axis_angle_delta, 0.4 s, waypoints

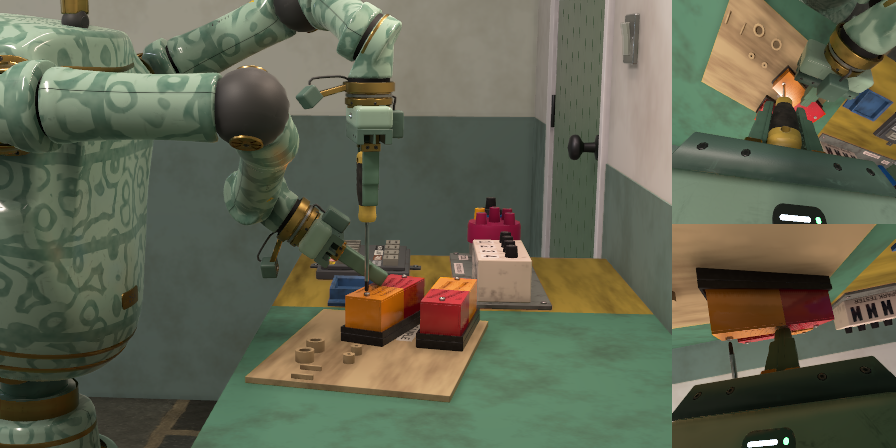R 505 57 88, 81 15 -56, -18 98 0, 0. L 500 -7 214, 0 0 -100, -28 96 0, 30. Base. Camera 691 -1354 414, -17 97 -17, 99 17 0

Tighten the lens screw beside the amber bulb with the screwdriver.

right position: 0.0 -0.1 -0.9; rotation: -0.26 0.96 -0.07 1.5
left position: 0.1 0.0 -0.8; rotation: 0.00 0.00 1.00 5.1; gripper: 2.1
base: 0.0 0.0 0.0
